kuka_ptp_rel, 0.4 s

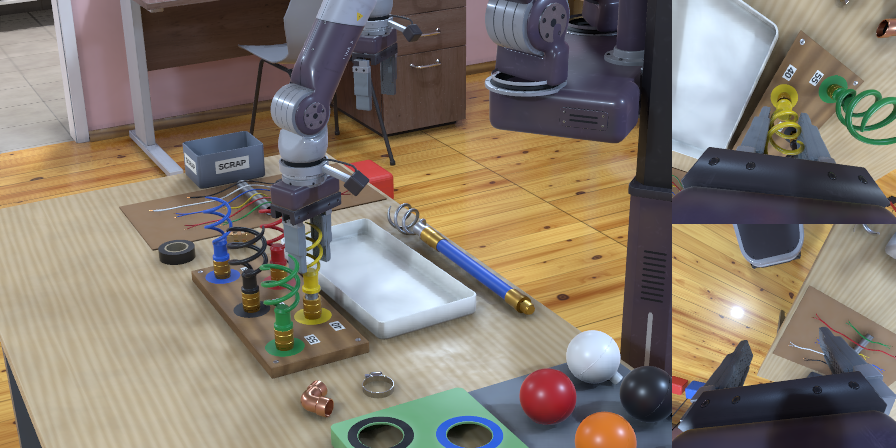R joints -31 24 33 84 0 38 31, 413 27 178, 0 0 -100, 0 100 0, 94. L joints 65 39 29 78 0 34 -80, 244 590 114, 0 -1 -100, 26 97 -1, 39. Torso joints 768. Camera -513 1854 803, 45 -80 -40, -88 -47 -4

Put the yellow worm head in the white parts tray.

R: PTP_REL {A1 0.00, A2 0.06, A3 -0.02, A4 -0.06, A5 0.00, A6 0.04, A7 0.00}
L: PTP_REL {A1 -0.17, A2 -0.05, A3 0.04, A4 -0.04, A5 -0.44, A6 0.03, A7 51.49}
L: GRIP(29.0)
